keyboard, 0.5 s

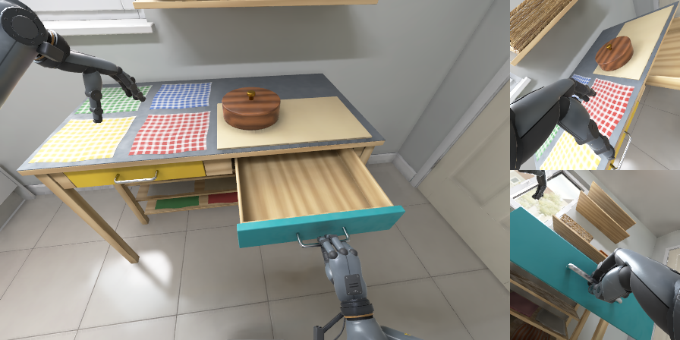R 179 518 249, -11 42 90, -5 -91 41, 0, tips 16 43 123, 24 52 123, 6 48 123, -14 43 56. L -332 248 469, 0 100 0, -42 0 -91, 96, tips 17 13 122, 29 -106 123, 6 -107 125, -18 -107 121. Base. Head 0 45. Camera 1219, 0 71 71, 100 0 0

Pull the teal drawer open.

R> d1 r1 s13
